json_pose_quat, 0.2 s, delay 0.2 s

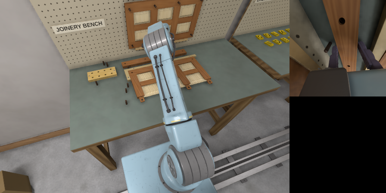R 757 -167 28, 26 0 -97, -97 0 -26, 46. Base. Camera 10 162 634, 56 -19 -80, -31 -95 0
{"arm": {"position": [0.757, -0.167, 0.028], "rotation": [0.093, -0.702, 0.701, -0.091], "gripper": 0.046}, "base": [0.000, 0.000, 0.000]}

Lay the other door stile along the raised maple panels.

{"arm": {"position": [0.756, -0.166, 0.053], "gripper": 0.037}}
